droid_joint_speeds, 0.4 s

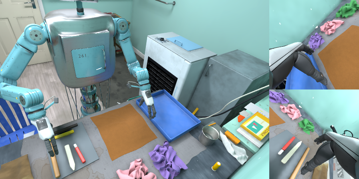R joints 17 46 -17 115 32 -75 30, 472 -316 154, 0 0 -100, 100 0 0, 96, tips 15 -12 123, 21 106 124, 4 106 125. L joints 21 16 -19 109 7 -85 23, 496 195 128, 0 0 -100, -100 0 0, 96, tips 15 12 123, 21 -106 124, 4 -106 125. Torso joints 387. Base. Camera 962 -254 814, -62 46 -64, 53 84 9

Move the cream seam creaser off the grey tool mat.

[0.01, -0.01, -0.01, -0.01, 0.00, 0.00, 0.00, 0.00, 0.000, 0.000, 0.000, 0.000, 0.000, 0.000, 0.000, 0.000, 0.000, 0.01, 0.00, 0.00, -0.01, 0.00, 0.01, 0.00, 0.00, 0.000, 0.000, 0.000, 0.000, 0.000, 0.000, 0.000, 0.000, 0.000, 0.000, 0.046, 0.007, -0.011]
